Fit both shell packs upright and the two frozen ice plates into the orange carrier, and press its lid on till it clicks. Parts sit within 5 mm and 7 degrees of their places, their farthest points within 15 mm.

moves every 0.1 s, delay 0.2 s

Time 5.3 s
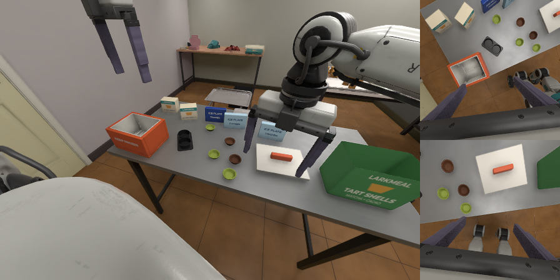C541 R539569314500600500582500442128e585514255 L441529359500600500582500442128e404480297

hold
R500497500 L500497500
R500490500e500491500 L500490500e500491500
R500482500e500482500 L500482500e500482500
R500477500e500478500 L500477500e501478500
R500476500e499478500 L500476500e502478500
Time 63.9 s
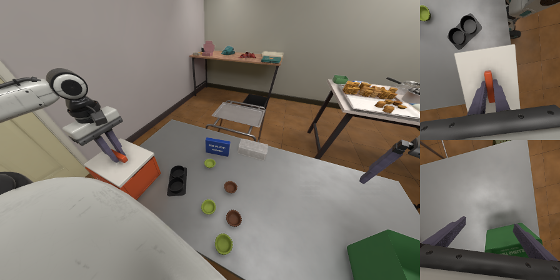C541 R618583295500600501569501428128e616524221 L415592337501600503455503411017e370532275

L500514500
L500509500
L500506500
L500503500
L500501499
L500500499
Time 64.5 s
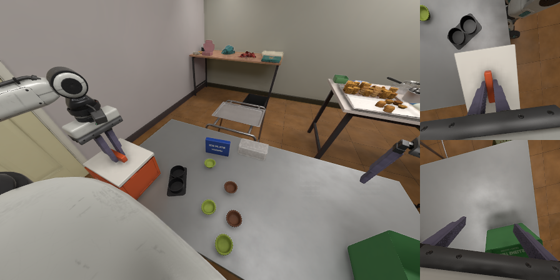C541 R618582295500600500569500428128e616524220 L415592336501600502455502411017e370532275

hold
hold
hold
L500495500
L500491500
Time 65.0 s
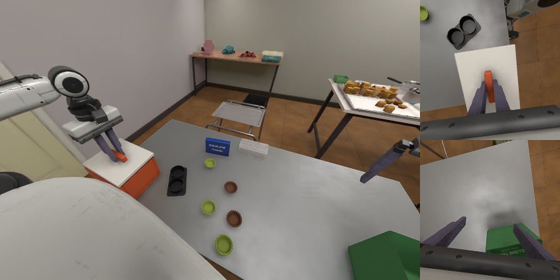C541 R618582295500600500569500428128e616524220 L415592336500600500455500411017e370531276

L500496500
L500505500
L500509500
L500510500
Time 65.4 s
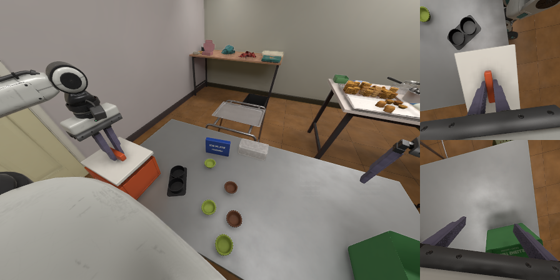C541 R618582295500600500569500428128e616524220 L415590336500600500455500411017e370531276

L500510500
L500512500
L500512500
hold
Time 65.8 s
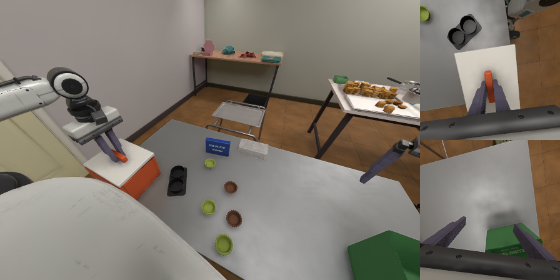C541 R618582295500600500569500428128e616524221 L415592337501600502455503411017e370531275

hold
L500514500
L500516500
L500517500e501502506
L500519500e501504506
L500520500e501500505
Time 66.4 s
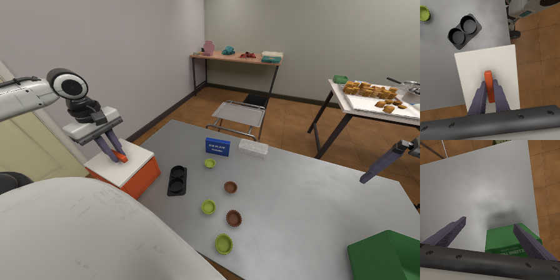C541 R618583295500600500569501428128e616524221 L415592337501600503455503411017e370531275

Le501498505
L500521500
L500520500
L500515500
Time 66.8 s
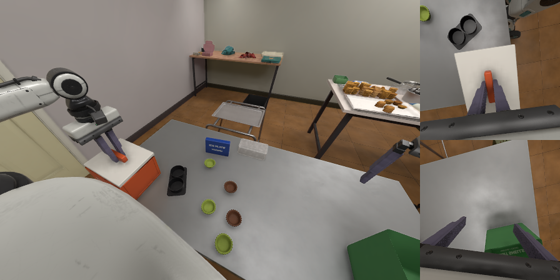C541 R618582295500600501569501428128e616524221 L415592337501600503455503411017e370532276

L500510500
L500506500
L500503500
L500502500
L500500500
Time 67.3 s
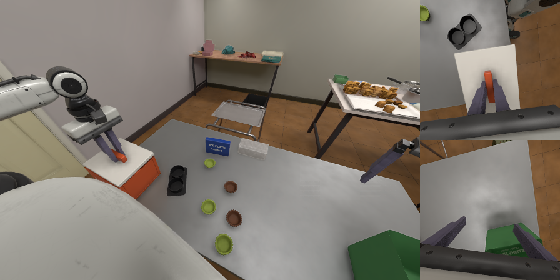C541 R618582295500600500569500428128e616524220 L415592336501600502455502411017e370531275

hold
hold
hold
L499500499
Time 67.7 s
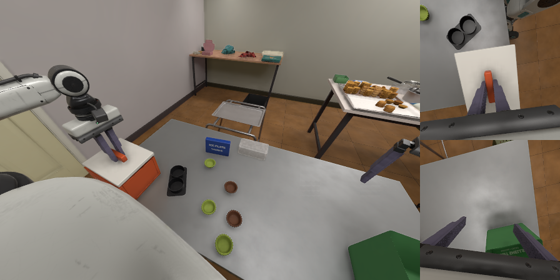C541 R618582295500600500569500428128e616524220 L415591336500600500455500411017e370531276

L499498499
L499498499
L500498499
hold
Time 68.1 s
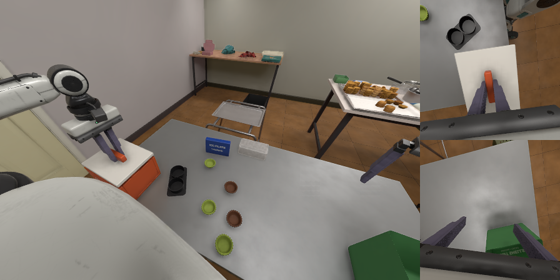C541 R618582295500600500569500428128e616524220 L415591336500600500455500411017e370531276

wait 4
L499500500
hold
hold
hold
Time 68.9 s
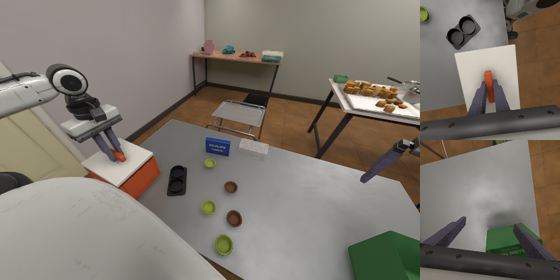C541 R618582295500600500569500428128e616524220 L415591335500600500455500411017e370531276

L500504499
L500508499
L500509500
L500509500
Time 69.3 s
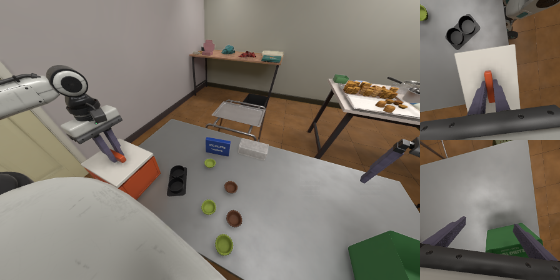C541 R618582295500600500569500428128e616524220 L415592335500600500455500411017e370531275

L500509500
hold
hold
L499505499
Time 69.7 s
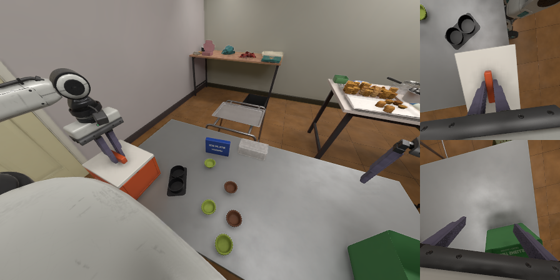C541 R618582295500600500569500428128e616524221 L415593336500600500455500411017e370531276

L499502499
L499500499
L500499499
L500498499
hold
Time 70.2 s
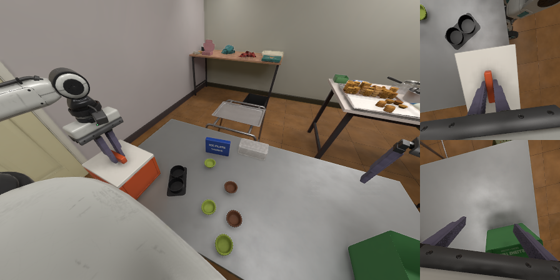C541 R618582295500600500569500428128e616524220 L415593335500600500455500411017e370531275

hold
L500500500500500500517
L500499500
L500494501e500504502
L500485501500500500532
L501470500
L504466499500500500540
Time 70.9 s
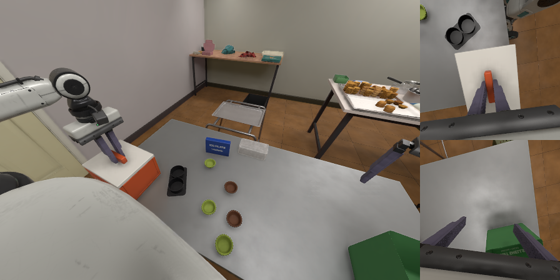C541 R618582295500600500569500428128e616524220 L415593335500600500455500411017e370531275

L513469500500500500540e504489513
L524474499499500500526e505483518
L534483498e509488527
L539492499
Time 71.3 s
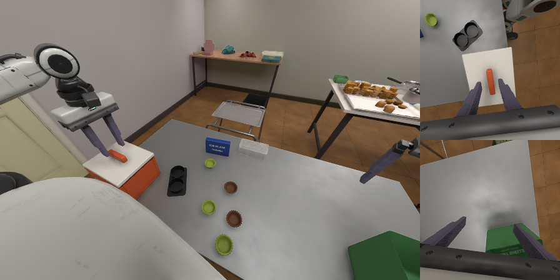C541 R618582295500600500569500428128e616524220 L418579336500600501455501411056e371530279

L532498499
L521500499
L510500499
hold
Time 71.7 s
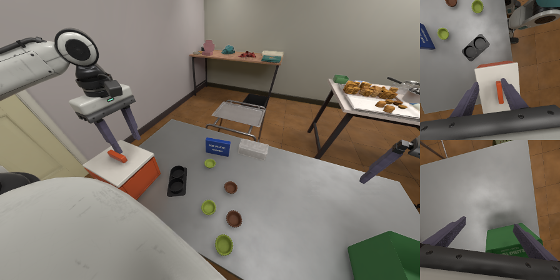C541 R618583295500600500569500428128e616524220 L432575335500600500455500411060e375528291

hold
hold
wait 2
L491501500
L480503501500500500494
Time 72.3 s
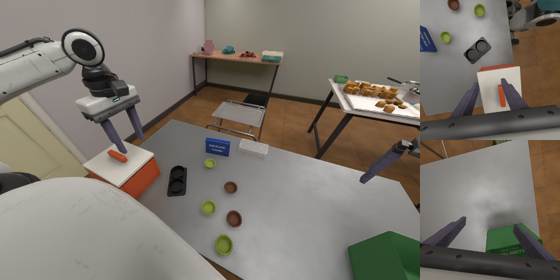C541 R618583295500600500569500428128e616524220 L435575335500600500455500411060e376528293

L469504501
L462507502500500500482
L465516502
L474524501501500500484
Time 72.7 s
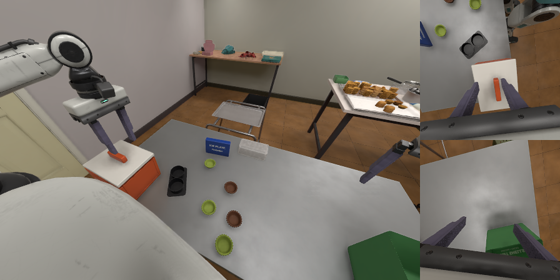C541 R618583295500600500569500428128e616524220 L425576335500600500455500411060e373527286

L486528501e497501486
L495527500
L500522500
L501515500
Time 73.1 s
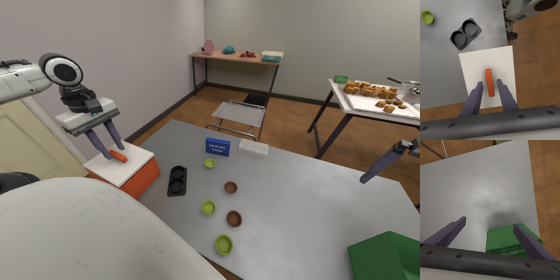C541 R618583295500600500569500428128e616524220 L415587336501600500455500411038e371525276

L500508500
hold
hold
L500500500500500500474
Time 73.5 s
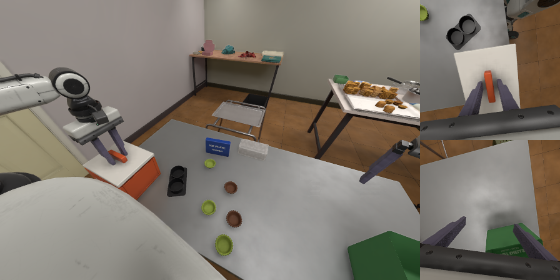C541 R618583295500600500569500428128e616524220 L415593336500600500455500411038e371525275

hold
hold
hold
hold
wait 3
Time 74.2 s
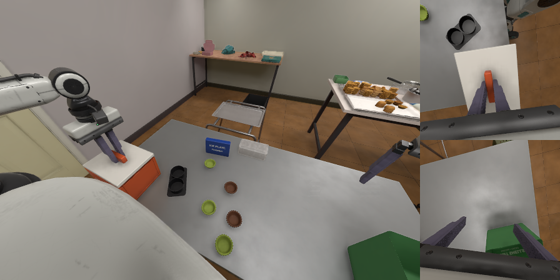C541 R618583295500600500569500428128e616524220 L415593336500600500455500411017e371525275

L500500500500500500494
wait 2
L500494500
L499490500
L499493500
L500497500
L500499500
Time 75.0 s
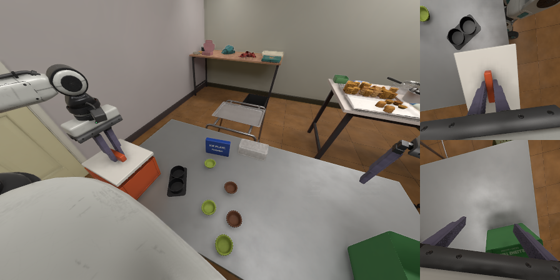C541 R618583295500600500569500428128e616524220 L415590336500600500455500411017e371525275

hold
hold
L500502500501500502500
L499504500502500503500
L500503500
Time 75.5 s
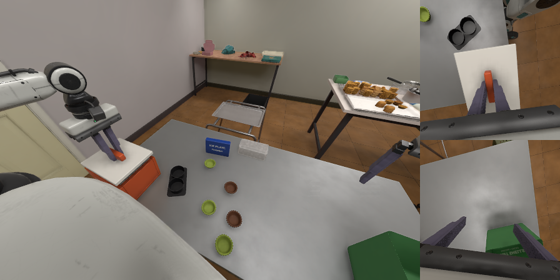C541 R618583295500600500569500428128e616524220 L415590336500600500455500411017e371525275

L500501500500500501500
hold
hold
L500504499
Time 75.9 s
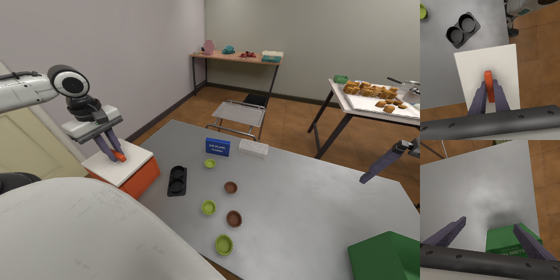C541 R618583295500600500569500428128e616524220 L415591336497600502455500411017e371525275

L500508499501500500500
L500510500
L499509500
L499508500
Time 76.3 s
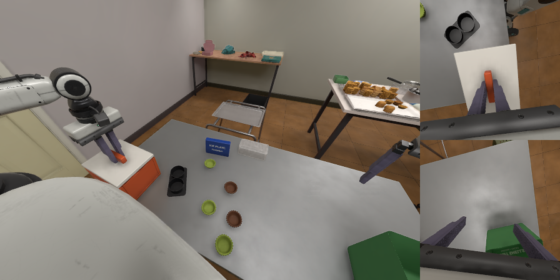C541 R618583295500600500569500428128e616524220 L415593335497600502455501411017e371524275

hold
hold
L499510500
L499512500
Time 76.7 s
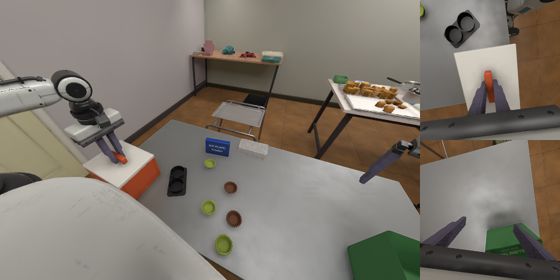C541 R618583295500600500569500428128e616524220 L415593336497600503455501411017e370524275

L500513499
L500514499
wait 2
L499510499
L499507499
L500504499
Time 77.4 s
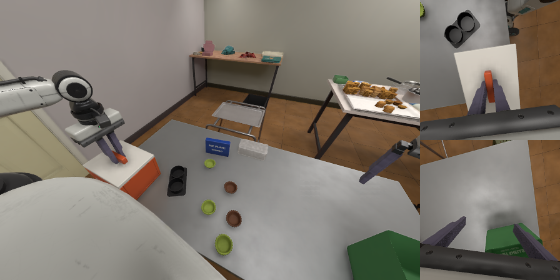C541 R618583295500600500569500428128e616525221 L415594336497600502455501411017e370524276

L500502499
L500501499
hold
hold
L500500499
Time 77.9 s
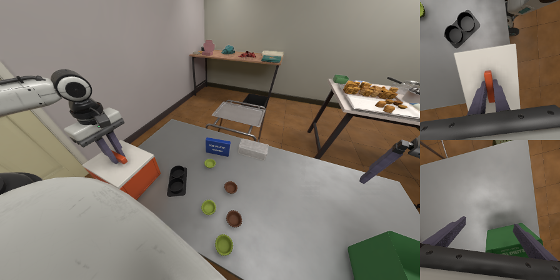C541 R618583295500600500569500428128e616524220 L415593336497600502455501411017e371524275

L500499499
hold
hold
hold
L500500499500500500523
L500501499
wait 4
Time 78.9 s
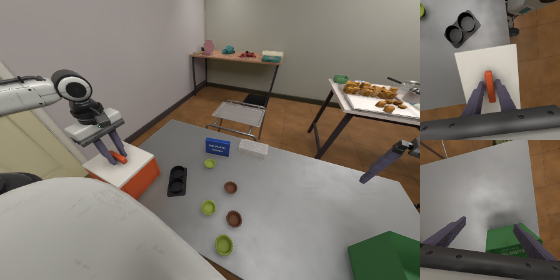C541 R618583295500600500569500428128e616524220 L415593336497600502455501411040e371524275

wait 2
L499494499e499505499
L499486499500500500512e500504500
L500474500e500502501
L503466500500500500520
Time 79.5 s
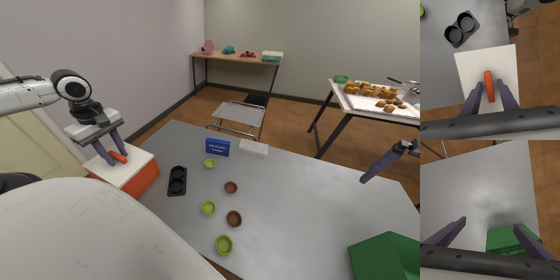C541 R618583295500600500569500428128e616524220 L415592335497600502455501411040e371525275

L513467500499500499500
L524473500
L535483500498500499500
L540492499498500498500
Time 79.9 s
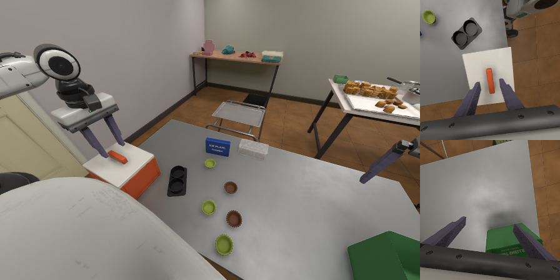C541 R618583295500600500569500428128e616524220 L417579335498600502455501411060e371526277

L532497499
L521499499
L511500500
hold
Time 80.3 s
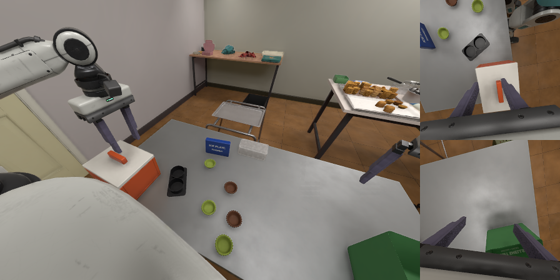C541 R618583295500600500569500428128e616524220 L432574335499600500455500411060e375527291

hold
hold
hold
hold
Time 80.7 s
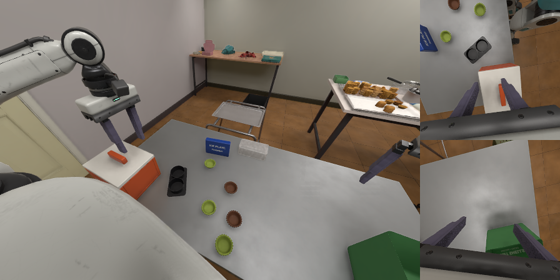C541 R618583295500600500569500428128e616524220 L435574335500600500455500411060e376528293

hold
hold
hold
hold
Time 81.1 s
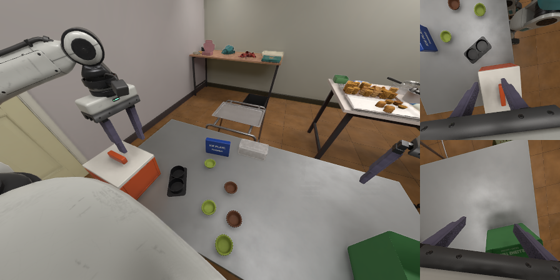C541 R618583295500600500569500428128e616524220 L435574335500600500455500411060e376528293

hold
hold
hold
hold
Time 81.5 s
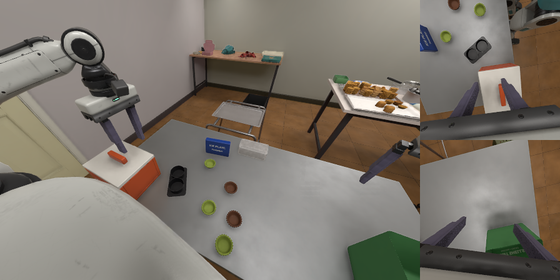C541 R618583295500600500569500428128e616524220 L435574335500600500455500411060e376528293

done
